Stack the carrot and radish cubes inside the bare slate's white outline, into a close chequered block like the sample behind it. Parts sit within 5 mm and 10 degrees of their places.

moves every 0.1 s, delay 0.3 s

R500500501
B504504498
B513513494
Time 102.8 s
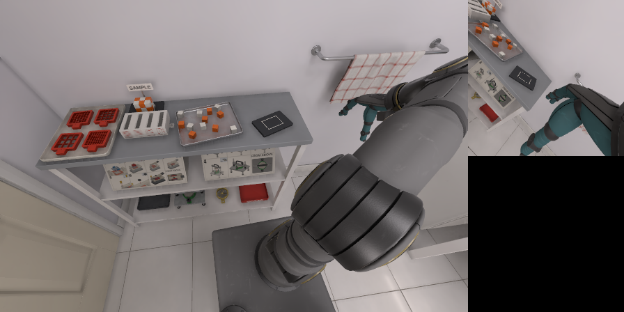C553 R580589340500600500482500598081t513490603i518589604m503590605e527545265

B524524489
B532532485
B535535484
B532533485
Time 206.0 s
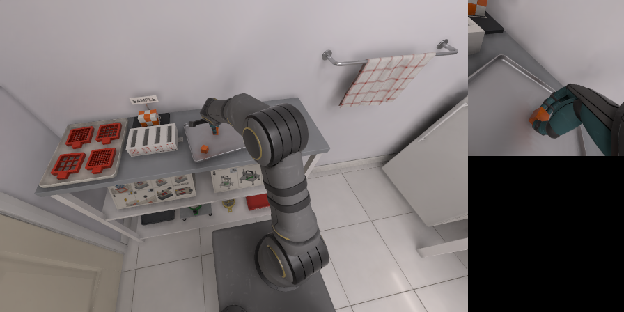C554 R481641388500600500499500600019t513523604i518555605m503555605e518557301

R565483538500484501500
R572490536500483501500
R576494529500483500500
R579497521501483500500
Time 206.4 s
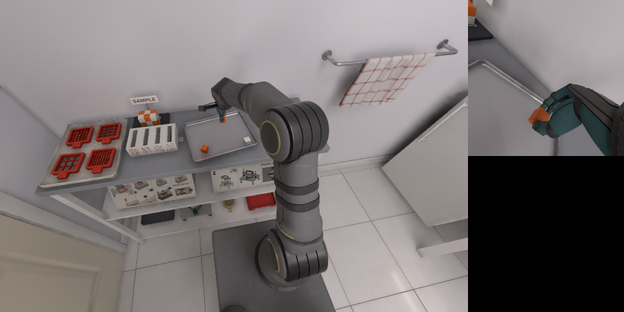C554 R491629395500600499489501599019t513522604i518554605m503554605e527556302

R581498512501483500500
R583499503500483500500
R581499495500483500500e551517496
R579500488500484500500
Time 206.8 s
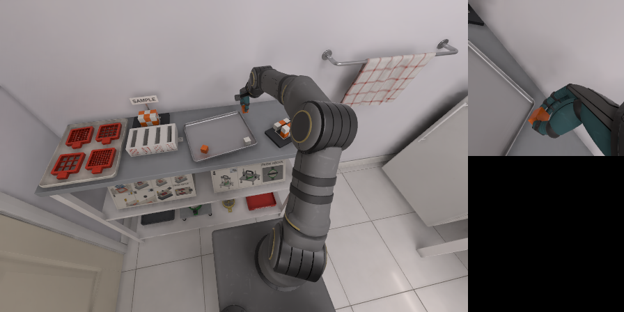C554 R516626405500600499470501595019t513522604i518554605m503554605e542560307

R569500484500487500500
R556500483500491500500
R537500487
R520500492
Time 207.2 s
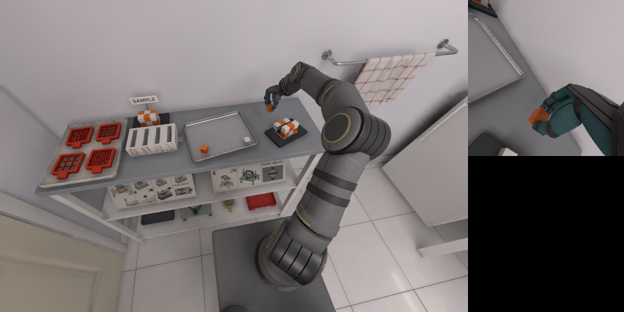C554 R543626405500600499452501588019t513522604i518554605m503554605e559565307

R508500497
hold
hold
hold
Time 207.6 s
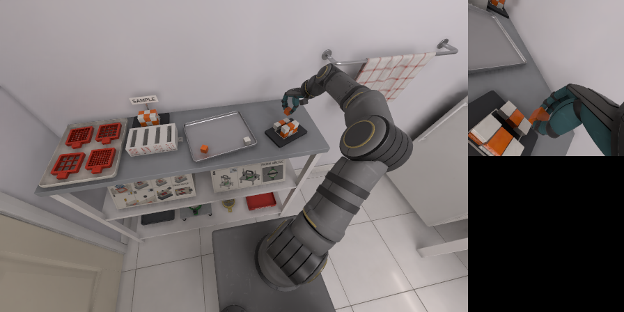C554 R558626400500600499445501584019t513522604i518554605m503554605e566567304

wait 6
R500506500500499500500
R500512500500498500500
R500516500500497500500
R500516500
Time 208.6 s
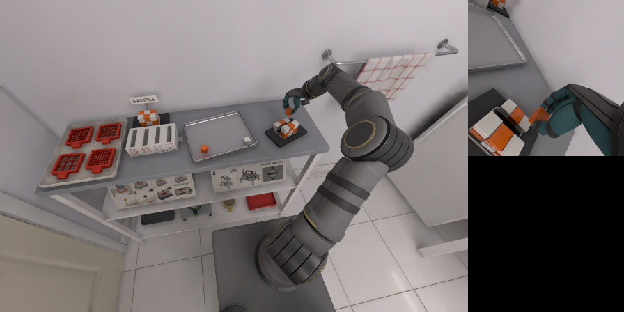C554 R559626400500600499445501584019t513522604i518554605m503554605e567567303

R499515500
R500513500
R500510500
R500507500
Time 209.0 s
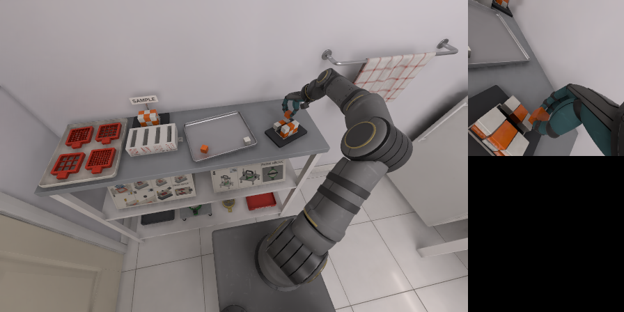C554 R559630400500600499443501582019t513522604i518554605m503554605e568569304

hold
hold
hold
Rt501510497i499494498m501497499
